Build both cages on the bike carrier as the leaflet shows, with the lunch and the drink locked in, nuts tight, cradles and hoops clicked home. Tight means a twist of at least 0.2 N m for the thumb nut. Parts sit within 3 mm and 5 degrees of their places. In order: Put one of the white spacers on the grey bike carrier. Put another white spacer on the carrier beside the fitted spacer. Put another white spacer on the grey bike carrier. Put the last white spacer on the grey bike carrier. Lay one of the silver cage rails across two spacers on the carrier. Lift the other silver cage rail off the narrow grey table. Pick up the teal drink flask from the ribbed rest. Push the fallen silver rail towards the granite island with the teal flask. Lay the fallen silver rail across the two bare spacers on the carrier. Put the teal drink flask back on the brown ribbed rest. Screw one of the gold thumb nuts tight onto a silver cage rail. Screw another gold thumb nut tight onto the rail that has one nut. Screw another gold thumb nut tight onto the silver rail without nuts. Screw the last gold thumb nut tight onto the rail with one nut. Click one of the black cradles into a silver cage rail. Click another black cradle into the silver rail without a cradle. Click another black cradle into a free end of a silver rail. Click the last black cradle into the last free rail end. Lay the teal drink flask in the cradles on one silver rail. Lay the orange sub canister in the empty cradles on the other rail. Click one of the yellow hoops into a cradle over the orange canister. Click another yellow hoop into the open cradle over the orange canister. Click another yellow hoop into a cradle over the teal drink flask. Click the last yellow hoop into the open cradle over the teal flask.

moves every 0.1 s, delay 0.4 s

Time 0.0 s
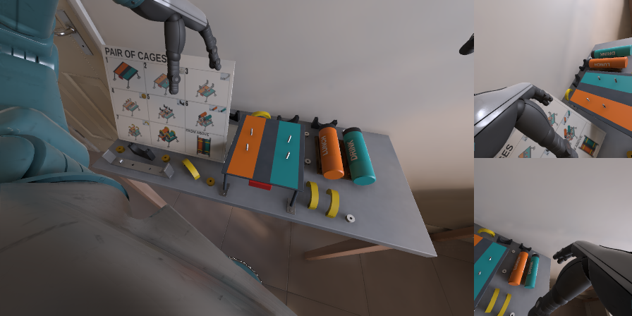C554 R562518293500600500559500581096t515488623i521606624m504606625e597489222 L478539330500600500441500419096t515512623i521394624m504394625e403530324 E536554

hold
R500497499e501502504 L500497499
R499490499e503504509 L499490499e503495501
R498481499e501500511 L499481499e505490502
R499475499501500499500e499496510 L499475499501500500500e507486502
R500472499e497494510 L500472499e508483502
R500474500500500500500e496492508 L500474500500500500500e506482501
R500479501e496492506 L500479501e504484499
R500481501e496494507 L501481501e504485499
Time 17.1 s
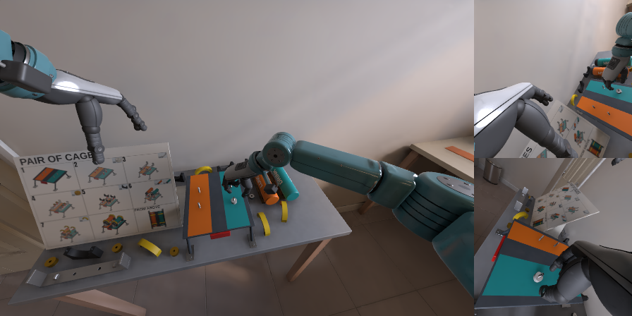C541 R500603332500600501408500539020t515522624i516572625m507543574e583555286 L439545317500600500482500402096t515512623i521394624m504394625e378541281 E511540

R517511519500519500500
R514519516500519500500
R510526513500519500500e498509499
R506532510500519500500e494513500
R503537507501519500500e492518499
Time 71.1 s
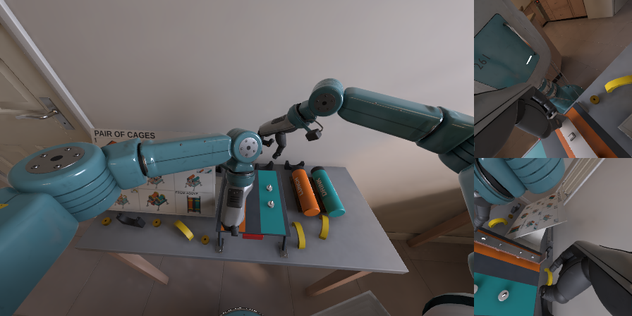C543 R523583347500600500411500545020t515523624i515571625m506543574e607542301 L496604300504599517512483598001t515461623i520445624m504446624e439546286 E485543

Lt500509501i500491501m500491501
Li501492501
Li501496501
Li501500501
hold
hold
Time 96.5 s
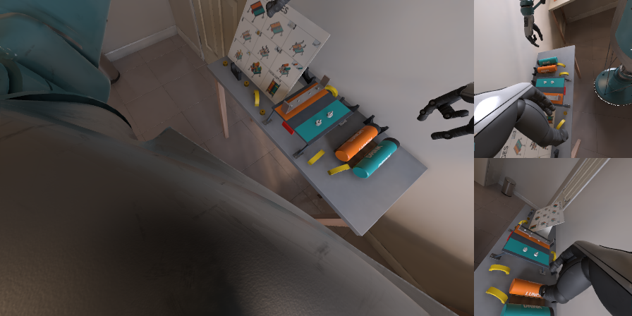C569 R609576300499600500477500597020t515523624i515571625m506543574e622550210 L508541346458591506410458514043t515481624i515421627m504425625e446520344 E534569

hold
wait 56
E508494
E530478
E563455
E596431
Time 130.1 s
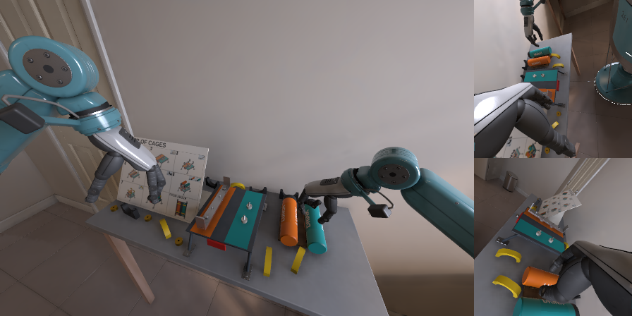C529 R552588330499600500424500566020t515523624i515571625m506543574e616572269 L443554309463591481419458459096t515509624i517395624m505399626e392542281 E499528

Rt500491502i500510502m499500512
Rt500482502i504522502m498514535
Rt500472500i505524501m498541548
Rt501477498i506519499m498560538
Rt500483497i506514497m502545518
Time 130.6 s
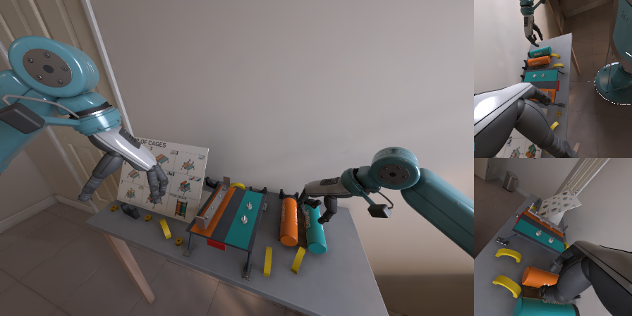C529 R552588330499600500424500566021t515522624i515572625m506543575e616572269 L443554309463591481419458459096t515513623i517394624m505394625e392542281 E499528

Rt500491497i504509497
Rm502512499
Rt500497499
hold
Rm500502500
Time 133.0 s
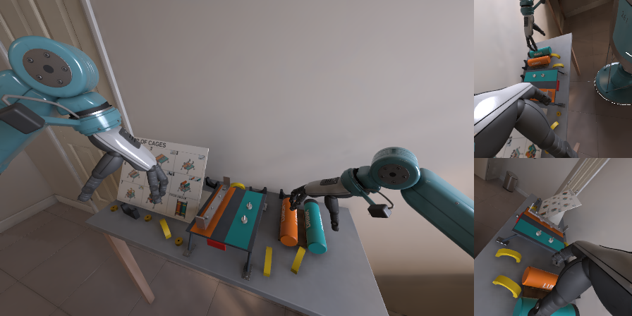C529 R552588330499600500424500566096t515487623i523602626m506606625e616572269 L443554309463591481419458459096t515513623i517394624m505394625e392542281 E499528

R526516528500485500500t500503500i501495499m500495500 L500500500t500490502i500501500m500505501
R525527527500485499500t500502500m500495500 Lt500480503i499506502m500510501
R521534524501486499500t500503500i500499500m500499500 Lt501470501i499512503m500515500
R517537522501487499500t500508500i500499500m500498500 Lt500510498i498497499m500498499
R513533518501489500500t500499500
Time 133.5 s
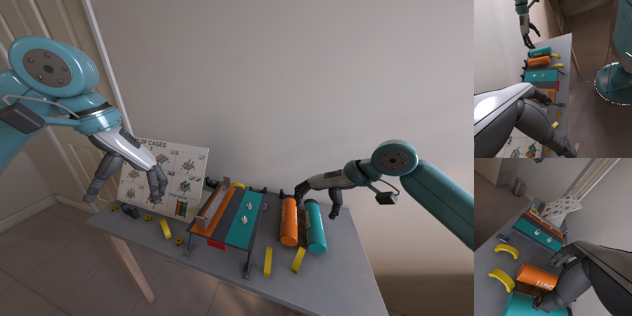C529 R559588337499600499416500554072t515505625i523592625m506592625e613571273 L443554309463591481419458459095t515506625i519394624m506397625e392542281 E499528

R508526512501491500500t500503500i500496500m500496500 Li498491497
R504517506501494499500t500496500i500499500m500498500
hold
R501501500 Lm501499500
hold
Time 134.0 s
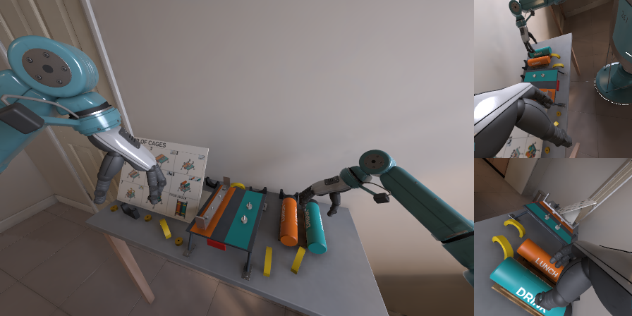C529 R568605349499600499405499532066t515508625i524589625m506590625e606574278 L443554309463591481419458459089t515502626i517396624m506401625e392542281 E499528

hold
R500509500
R501518500
R501524500
R500523500t500501500i500497500m500497500
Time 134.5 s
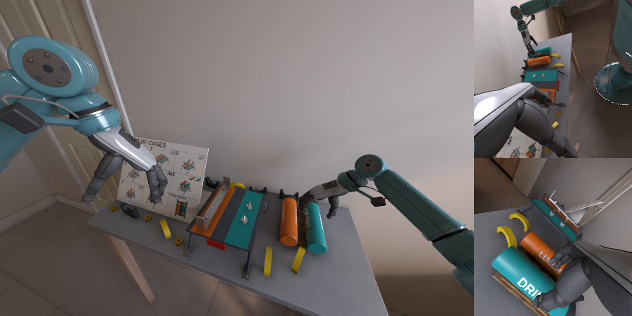C529 R568608350500600500404500528067t515506625i524588625m506588625e605574278 L443554309463591481419458459095t515508624i517395624m506400625e392542281 E499528

R500519500i500499500m500499500
R500513500t500509500i500495500m500495500
Rt500503500i500499500m500499500
R500502500t500507500i500495500m500495500
Rt500498500i500501500m500501500
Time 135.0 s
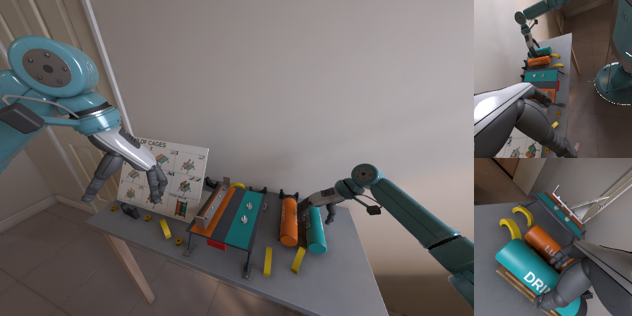C529 R569618350500600500404500529066t515506625i524587625m506586625e604578277 L443554309463591481419458459095t515508624i517395624m506400625e392542281 E499528

Rt500503500i500495500m500495500
Rt500503500i500495500m500495500
Ri500495500
Rt500499500i500500499m501500500
Rt500508499i500497500m500496499
Rt501517497i499492499m500492498
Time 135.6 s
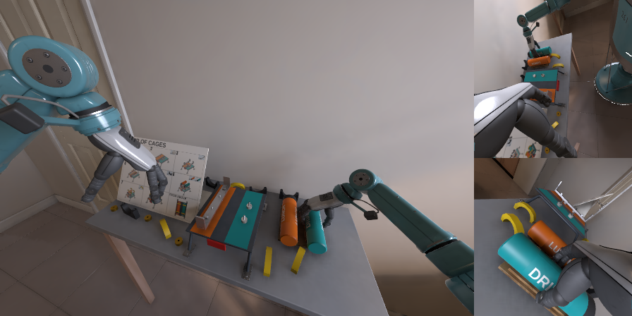C529 R569620350500600500404500529055t515512625i524582625m506582625e604579277 L443554309463591481419458459095t515508624i517395624m506400625e392542281 E499528

Rt501524495i499488499m499488497
hold
Rt502523496i499486498m500486497
hold
hold
hold
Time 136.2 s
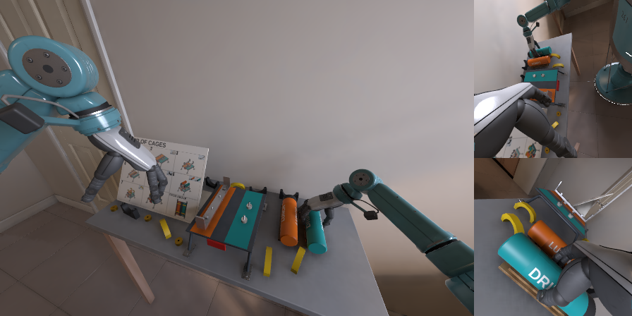C529 R569621350500600500404500529050t515515624i524579625m507579625e604579277 L443554309463591481419458459095t515508624i517395624m506400625e392542281 E499528

R500489499 L508500502500500499500t500498500i502498500m501503500e502495501
R500477499 L516499504500499498500t500496500i502503501m501505500e505490503
R500468501 L523498506499498496500t500496500i501506502e506485503
R499465500500499500500 L528499508499498495500t500496500i500502500m500505500e507483503
R495465497504496499500 L531499509500497494500t500496500e512484506
R492470492509493498500 L531499509500497494500
R490478489512491497500 L531498509500497494500i499500500
R488484488513490497500 L531499509500498494500i500501501
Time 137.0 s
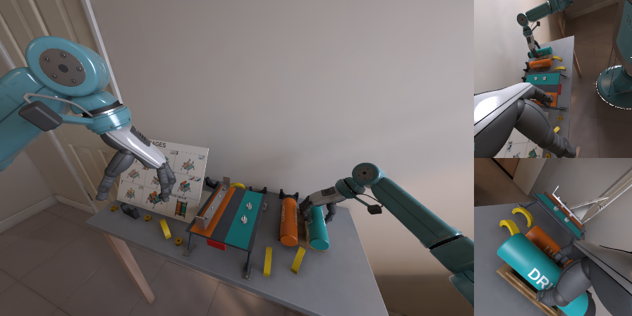C529 R569611350500600500404500529050t516514624i524579625m507579625e605575278 L451553311467592479418461458087t515504625i519398625m506404625e395536283 E499528

R487489488514490498500 L531499509499498494500
R488491488514489499500 L531499509499497494500i499500500
R488492488514489499500t501525495 L531499508500497495500i501500500
R489492488515489500500 L531499508500498495500t500501500i501503501
R489493487515489501500 L531499509500498494500t500489501i502501501m500506500
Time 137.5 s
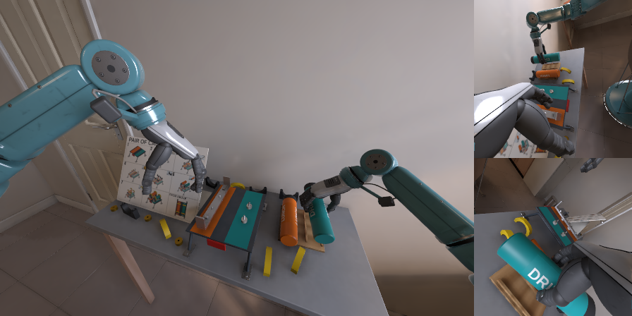C529 R564599346503598519401501514050t516514624i524579625m507579625e611574273 L468553316477595477417469454083t515500625i519398625m506406625e404534288 E499528

R489493488514489501500 L531499509500497494500t500499500i502499500m501500500
R489493488514489501500e509501485 L531499509500497494500t500501500i502503500m500499500e519497506
R489493488514489502500e509501485 L531499509500498494500t500495500i502500500m500502500
R489493488514489503500e509502484 L531498508500498494500t501477499i501508502m500511499
R489493489514489503500 L531499508500497495500t500502499i501499499m500499500
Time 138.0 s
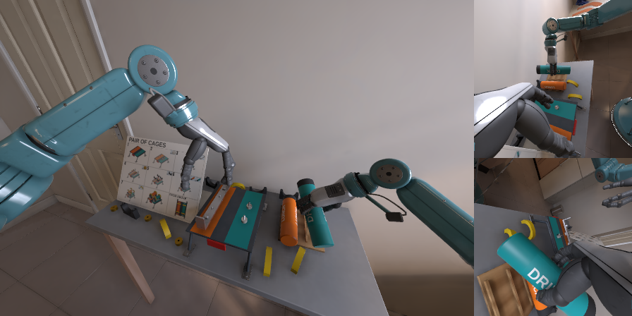C529 R558595340497589546400500494050t516514624i524579625m507579625e616577265 L485552321488596475416477451076t515496625i520400626m506409625e416534293 E499528

R490493489514490503500 L530499509500497495500i501500499
R490494489514490504500 L530499509500497494500i501501498
R490494489514489505500 L531499509500497494500i502499498
R490494489514489506500 L531499509501498494500
R490494489513489506500 L531499508501498494500i501501499
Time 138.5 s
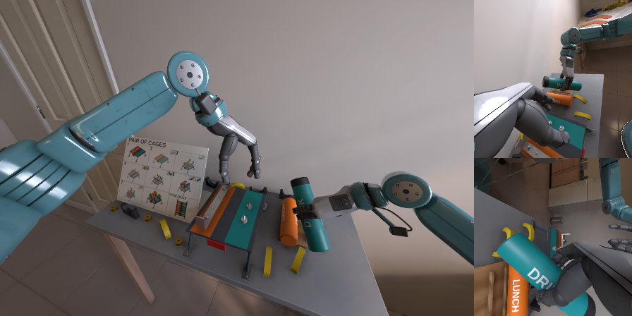C529 R551591335483574565403500474050t516514624i524579625m507579625e620578257 L503551326499597474417485447064t516488625i522404627m506412625e427533296 E499528

R490494490513489506500 L531499508500497495500
R489494490513489507500 L531499508500497495500
R490494490512489507500 L529499508500498494500e522496499
R491494491511490507500 L523499507501498495500e515494498
R492495493510492506500 L516499505501498497500e511493498
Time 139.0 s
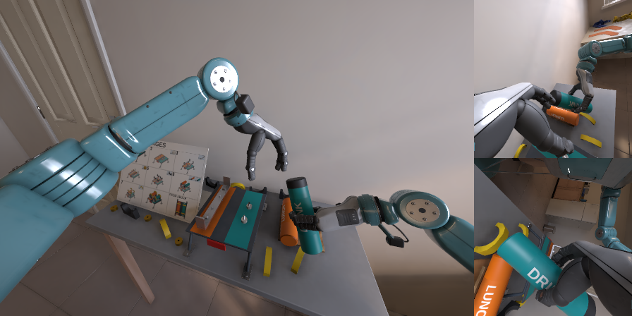C529 R545587330462553576410500456050t517514624i524579625m507579625e621582250 L520551331510596474418493443078t515499624i524405625m506407625e440534297 E499528

L509499502e505495498
R499499498t499525495m499488497
R500499499500500500500
hold
R500499500
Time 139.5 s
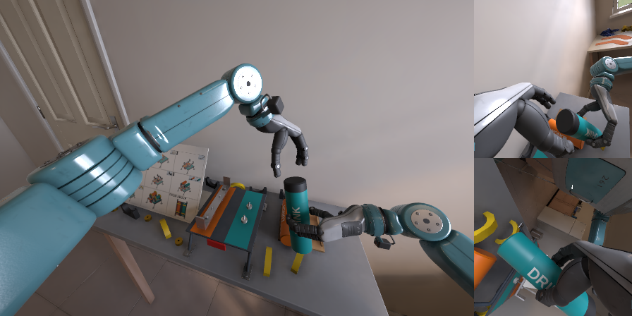C529 R540584325444531576419500441050t517514624i524579625m507579625e618589246 L532551334518595475420499440078t515499624i524407626m506407625e448531296 E499528

hold
hold
hold
hold
L500499499
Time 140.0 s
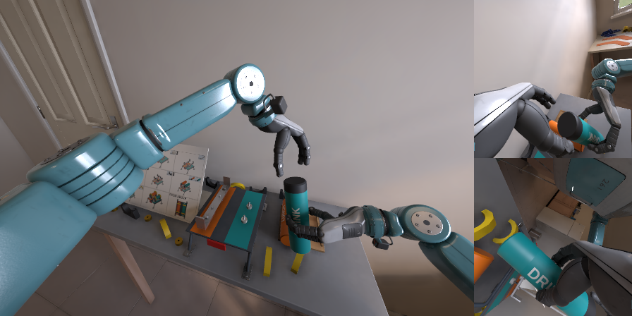C529 R540584325444531576420500441050t516514624i524579625m507579625e618589246 L533551334518595475420500440078t515499624i524407626m506407625e448531296 E499528

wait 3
L502507498e499500501
L505514496500500501500e497499500
L505517495e497499501
L504517496e497498501
L503517495499500500500
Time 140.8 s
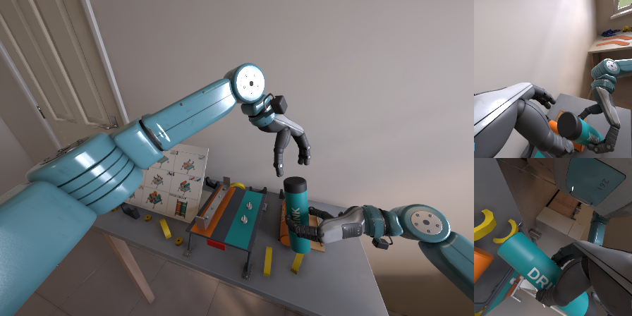C529 R540584325444531576420500441050t516514624i524579625m507579625e618589246 L533551334518595475420499440078t515499624i524407626m506407625e448531296 E499528

L503518494
Rt498525495 L503519495
L503517496
L503517495
L502515496
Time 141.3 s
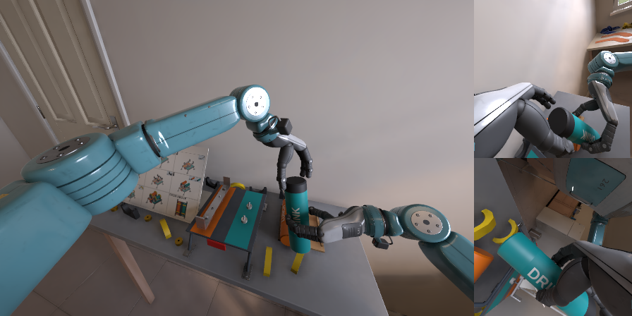C529 R540584325444531576420500441050t516514624i524579625m507579625e618589246 L535561331517595475420498440078t515499624i524407626m506407625e446532297 E499528

L501509498
L501503499
hold
Lt500496500i500502500m500503500
Lt500493500i500504500m500505500
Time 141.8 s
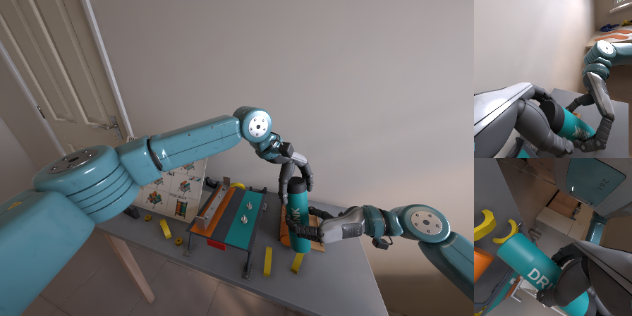C529 R540584325444531576420500441050t515514624i524579625m507579625e618589246 L537569330517595474420498440078t515499624i524407626m506407625e445537297 E499528

Li500504500m500505500
Lt500494500i500504500m500505500
Lt500494500i500504500m500505500
Li500505500m500505500
Lt500495500i500505500m500505500
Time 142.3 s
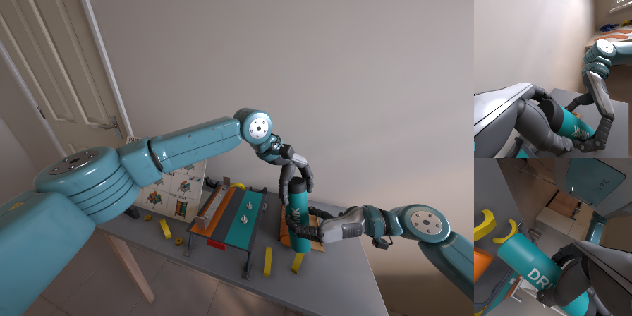C529 R540584325444531576419500441050t515514624i524579625m507579625e618589246 L537569329517595474420498440069t515494624i524410626m506411625e445537297 E499528

Lt500496500i500505500m500505500
Lt500501500i500505500m500505500
Lt500501500i500505500m500505500
Li500505500m500505500
Li500505500m501500500
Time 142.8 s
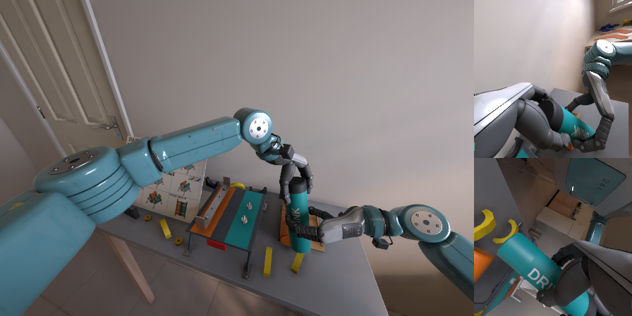C529 R540584325444531576419500441050t515514624i524579625m506579625e618589246 L537569329517595474420498440056t515488624i524417625m506418625e445537297 E499528

Li500505500m500499500
Rt501524495 Li500505500
Lt500492500i499503499m500504499
Lt501477497i499509498m500511497
Lt502464492i498516496m499517495
Lt503463491i498518496m499518495
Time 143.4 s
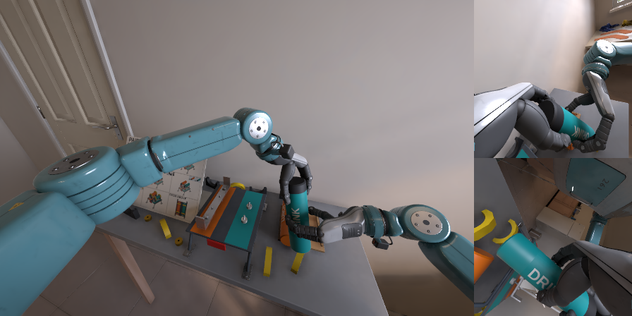C529 R540584325444531576420500441050t515514624i524579625m507579625e618589246 L537569329517595475420498440051t515489624i524424625m507422625e445537297 E499528

Lt503463490i498520496m499519495
hold
Lt503463490
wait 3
R500500500t500512499i500494500m500493499
Rt501500500i500499500m500499500
Rt500499500i500501500m500501500
Rt500499500i500502500m500502500
Rt499499500i500502500m500502500
Rt499498500i500503500m500503500
Rt499492500i499508500m500508500
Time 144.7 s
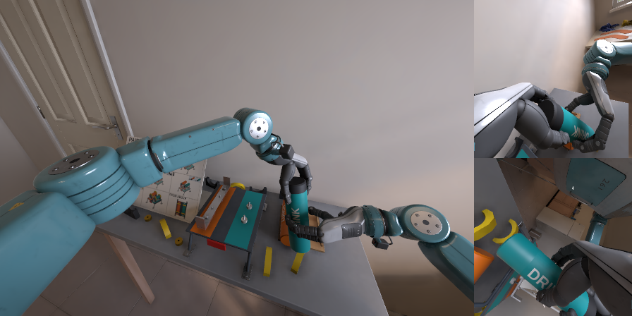C529 R539584325444531576420500441052t516513625i525580626m507580626e618589246 L537569329517595475420498440047t515486624i524424626m506423625e445537297 E499528

Rt500489500i499511500m500511500
Rt500491500i499508500m500508500
Ri500504500
hold
hold
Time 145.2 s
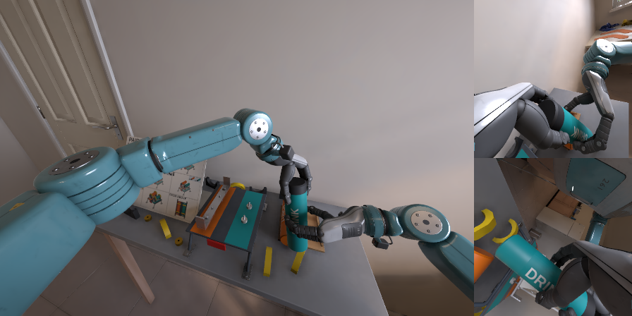C529 R540584325444531576419500441063t515508625i524586626m507586626e618589246 L537569329517595475420498440047t515486624i524425626m506423625e445537297 E499528

hold
hold
R506496491
R513493482
R517491476
R517490475
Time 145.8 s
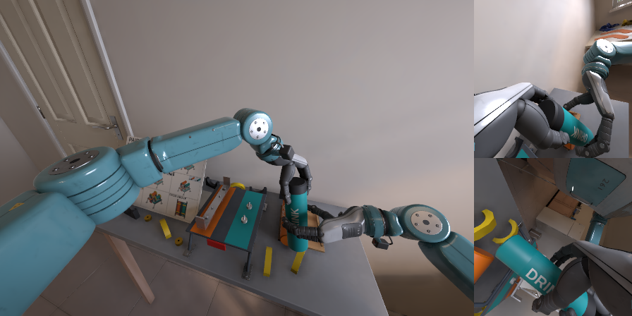C529 R540584325444531576419500441076t515501625i524592626m507592626e618589246 L537569329517595475420498440047t515486624i524425626m506423625e445537297 E499528

R516488479497504498500
R513486484493508496500t500502500i500498500m500497500 L499498500
R508486491491511494500t500508500i500493500m500492500e519465490 L499492500
R504488497490513494500t500511500i500489500m500488500 L499485500
R501489501489514495500t500511500i500489500m500488500 L498479499
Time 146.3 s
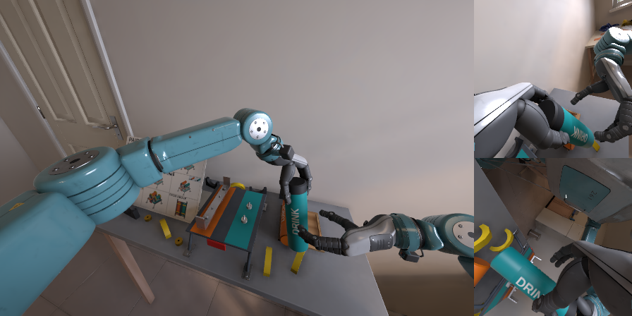C529 R548579314446533577418500443076t515501625i524592626m507592626e625583234 L537569329517595475420498440047t515486624i524425626m506423625e445537297 E499528

R501489502489514495500t500510500i500495500m500495500 L494474499501500501500e498483497
R500489502489513496500t500503500i500495500m500496500 L487473498502499501500e492481498
R500489503488513497500t500503500 L481476496502498501500e483484498
R500490503487514497500t500500499i500499500e499417506 L476483495502498502500e478489498
R501489504487515497500t500509499i500495499m499495499e491423505 L472487495503498502500e474491497
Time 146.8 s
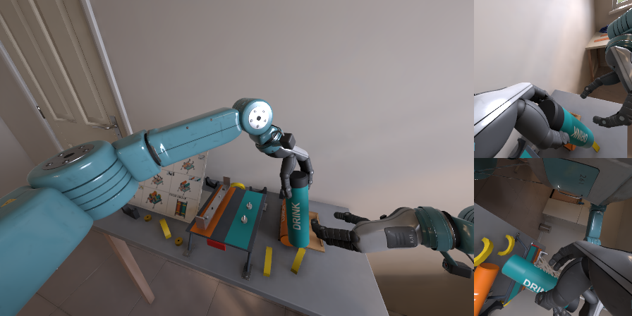C529 R551573312469553579407500464052t515513625i524580626m507579626e633561233 L536561329516596475420498440047t515486624i524425626m506423625e445532296 E499528

R500490503488514498500t500502500i500498500m500499500e486438506 L471489494503498502500e472492497
R501490504488514499500i500499500m500501500e483449506 L471490494503498502500e472492495
R501490504488514500500t500497500i500502500e482457505 L471491494503498502500e473493494
R501489505488513501500t500498500e482463505 L470492494503498503500e473494493
R501490505488513501500e483469505 L470491494503498503500e474494493
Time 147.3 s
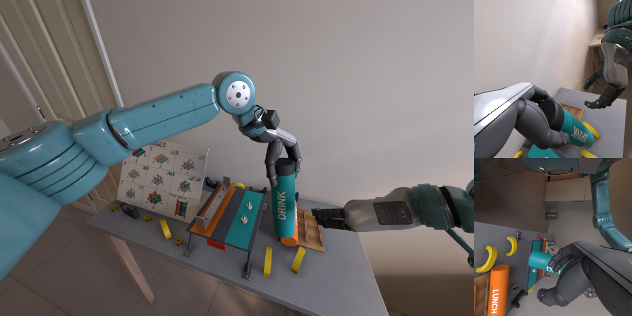C529 R552568314492571570401500489041t515519624i524576625m506575625e631523236 L523553327514597481422499437047t515486624i524425626m506423625e432526295 E499528

R502490504487514501500e484474505 L471490494503498502500e475494492
R502490504487514502500 L470491494502498503500e475496491
R502490504488514502500 L470491494502498503500e478495491
R502490505489514503500 L471491495503498503500e477496490
R502490505489514504500 L471491494503498503500e478495488
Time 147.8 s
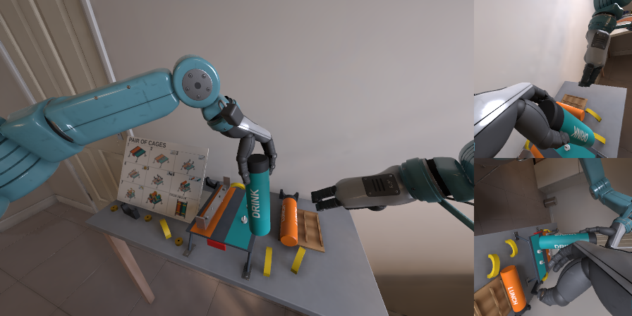C529 R554564316507585552401500514046t515517624i524577625m507577625e622504239 L507549324511599488425500434047t515486624i524425626m506423625e418523291 E499528

R502491504488514505500 L471491494503498503500e478494487
R502491504488513505500 L471491494503498503500
R503490505489513505500e495496505 L471491494503498502500
R503491505490514506500e499501506 L471491494503498502500
R504491505490514507500e500502505 L472492495502498503500
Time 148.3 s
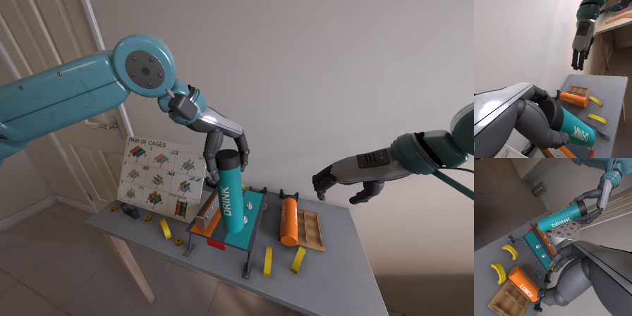C529 R555559317512595529408500540046t515517624i524577625m507577625e615497241 L491545321506600493428499431047t515486624i524425626m506423625e405521285 E499528

R504491504490513507500e501502504 L475492495502498503500
R503492504491512507500e502504504 L481494496502498502500
R503494503493511506500e502504503 L487495497
R502497502 L493497499500500501500
R501499501499502501500 L498498499500500501500
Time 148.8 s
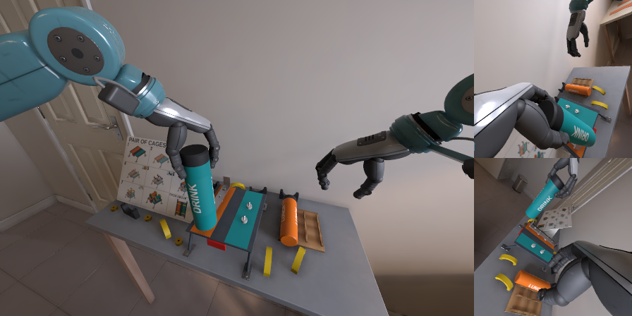C529 R556554319505600506421500561046t515517624i524577625m507577625e614496244 L475541318501600499430500428047t515486624i524425626m506423625e395520278 E499528

hold
hold
E499500
E484502
E456505
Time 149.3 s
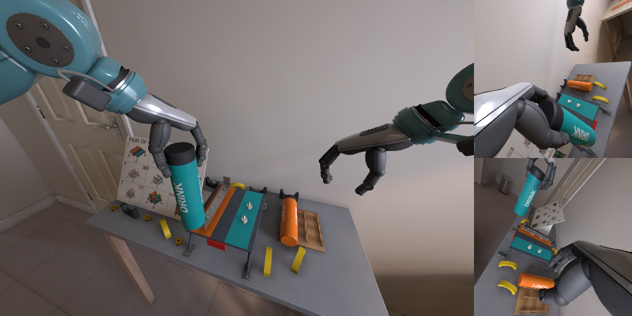C529 R557552320500600500428500569046t515517624i524577625m507577625e615497245 L472540317500600500431500427047t515486624i524425626m506423625e392520276 E499528

E422508
E392511
E372513
E365514
Lt505463490i497520495m500518494 E372514
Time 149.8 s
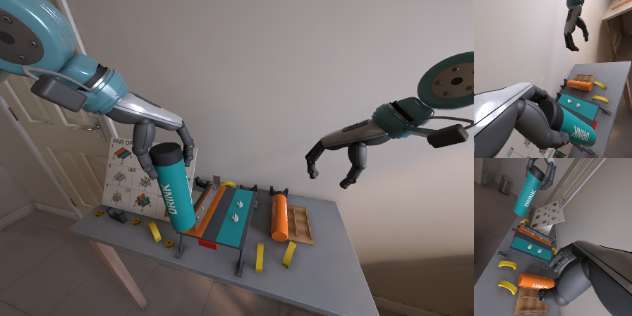C530 R542552327500600500418500557046t515517624i524577625m507577625e610497263 L458539312500600500443500418047t515486624i524425626m506423625e386520259 E490529

E393512
E425508
hold
hold
hold
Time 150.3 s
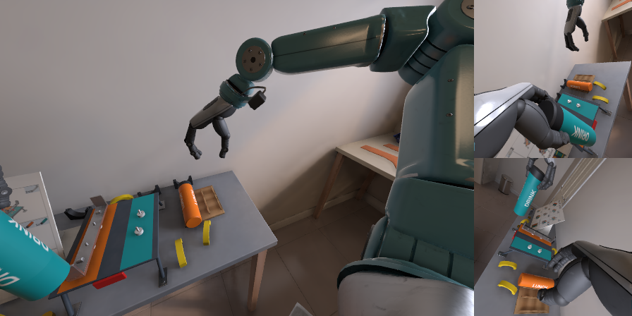C534 R469550332500600500400500492046t515517624i524577625m507577625e563495325 L414538267500600500508500400048t516487624i523424626m506423625e391518181 E451534

Lt502462490
hold
hold
hold
B500500499
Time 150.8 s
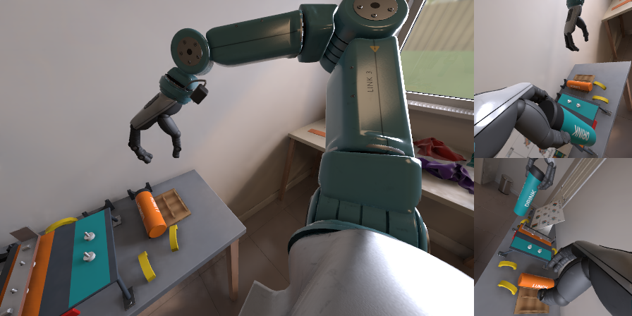C534 R454550327500600500402500478046t515517624i524577625m507577625e548495333 L409537255500600500522500402048t517487624i523424626m506424625e399518166 E443534

B500500494
Lt501462489 B500501486
B500502477
B501502470
B501502463
B501502456
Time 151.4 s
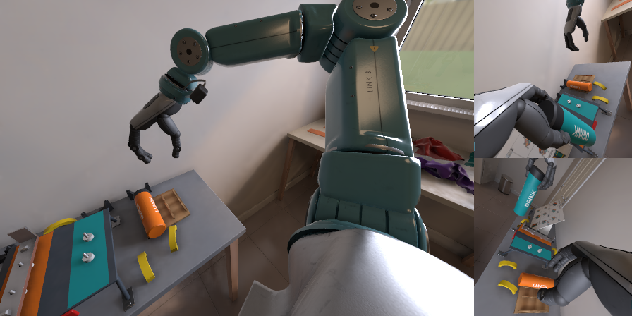C534 R454550327500600500402500478046t515517624i524577625m507577625e549495333 L409538255500600500522500402048t516487624i523424626m506423625e399518167 E443534

B500503450
B500503444
B501503438
B501504433
B501504429
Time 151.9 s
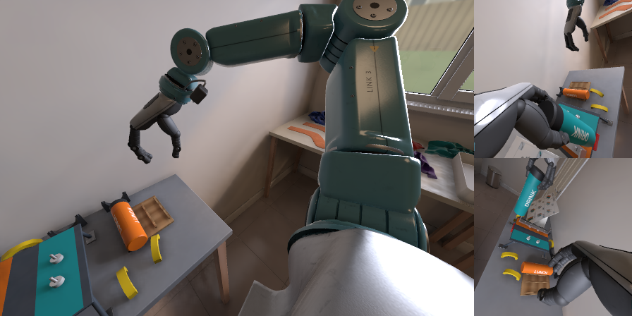C534 R454550327500600500402500478046t515517624i524577625m507577625e551495333 L409538255500600500522500402047t515486624i523424626m506423625e398518168 E443534

B501504426
B502505423
B502505421
B501505419
B501504418
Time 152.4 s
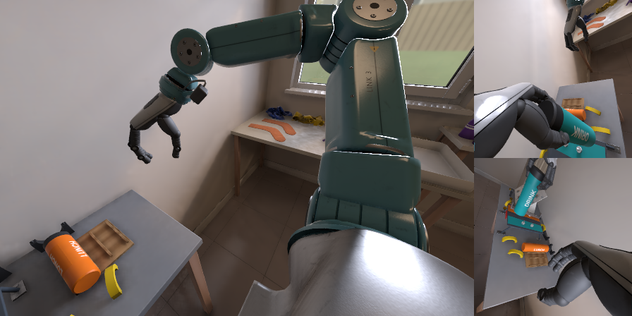C534 R454550327500600500402500478046t515517624i524577625m507577625e552495333 L409537255500600500522500402047t515486624i523424626m506423625e398518169 E443534

L501498500 B501504419
B501505420
B501505421
B501504424
B501504427
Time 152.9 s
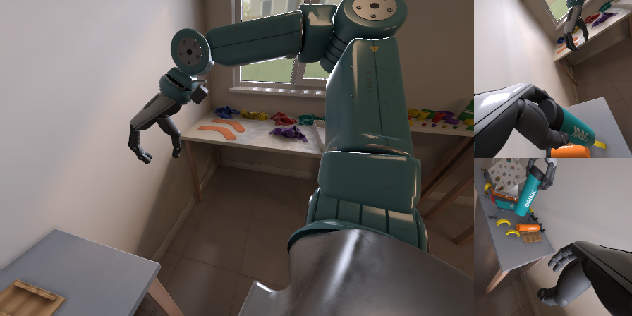C534 R454550327500600500402500478046t515517624i524577625m507577625e552495332 L409537255500600500522500402047t515486624i523424626m506423625e397518170 E443534

B501504431
R500499499 B501504435
B501504440
B501503446
B501502452
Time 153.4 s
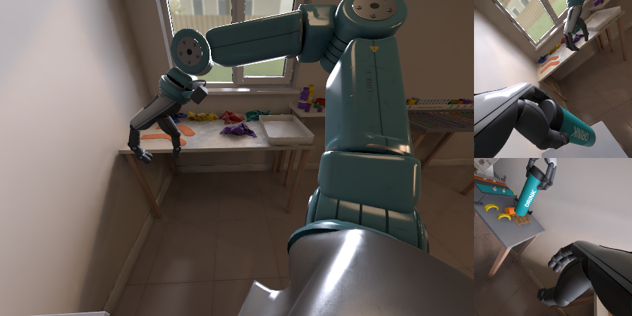C535 R454550327500600500402500478046t515517624i524577625m507577625e551495332 L409537255500600500522500402047t515486624i523424626m506423625e398518169 E443534

B501502459
B501502466
B500502473
B500501480
B500501488
